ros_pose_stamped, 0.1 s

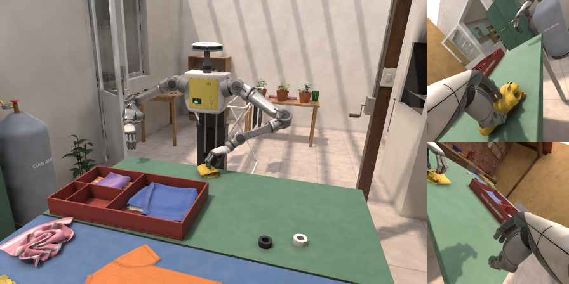R 538 -329 902, 22 14 -97, 82 52 26, 40, tips 14 23 134, 25 79 135, 7 79 136, -11 79 131. L 532 201 844, 19 -23 -95, -62 73 -30, 30, tips 15 -28 134, 25 -74 135, 6 -74 135, -11 -75 132. Base. Camera 2098 689 1595, -90 -28 -34, -30 95 2
right_pose: {position: {x: 0.5382, y: -0.3290, z: 0.9022}, orientation: {x: 0.478, y: 0.869, z: 0.114, w: 0.064}}
right_gripper: {position: 0.0397}
right_thumb: {thumb_x: 0.0140, thumb_y: 0.0228, thumb_z: 0.1340}
right_index: {index_x: 0.0249, index_y: 0.0785, index_z: 0.1353}
right_middle: {middle_x: 0.0065, middle_y: 0.0789, middle_z: 0.1355}
right_ring: {ring_x: -0.0112, ring_y: 0.0795, ring_z: 0.1315}
left_pose: {position: {x: 0.5319, y: 0.2007, z: 0.8437}, orientation: {x: -0.340, y: 0.929, z: -0.141, w: 0.053}}
left_gripper: {position: 0.0303}
left_thumb: {thumb_x: 0.0148, thumb_y: -0.0275, thumb_z: 0.1342}
left_index: {index_x: 0.0248, index_y: -0.0740, index_z: 0.1351}
left_middle: {middle_x: 0.0061, middle_y: -0.0740, middle_z: 0.1353}
left_ring: {ring_x: -0.0111, ring_y: -0.0747, ring_z: 0.1315}
base: {forward: 0.0000, left: 0.0000, turn_left: 0.000}

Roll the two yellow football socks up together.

right_pose: {position: {x: 0.5381, y: -0.3292, z: 0.9022}, orientation: {x: 0.478, y: 0.868, z: 0.115, w: 0.063}}
right_gripper: {position: 0.0399}
right_thumb: {thumb_x: 0.0143, thumb_y: 0.0225, thumb_z: 0.1340}
right_index: {index_x: 0.0249, index_y: 0.0785, index_z: 0.1354}
right_middle: {middle_x: 0.0066, middle_y: 0.0789, middle_z: 0.1355}
right_ring: {ring_x: -0.0113, ring_y: 0.0800, ring_z: 0.1315}
left_pose: {position: {x: 0.5299, y: 0.2032, z: 0.8456}, orientation: {x: -0.342, y: 0.933, z: -0.110, w: 0.038}}
left_gripper: {position: 0.0380}
left_thumb: {thumb_x: 0.0138, thumb_y: -0.0225, thumb_z: 0.1342}
left_index: {index_x: 0.0248, index_y: -0.0790, index_z: 0.1351}
left_middle: {middle_x: 0.0061, middle_y: -0.0790, middle_z: 0.1353}
left_ring: {ring_x: -0.0111, ring_y: -0.0797, ring_z: 0.1315}
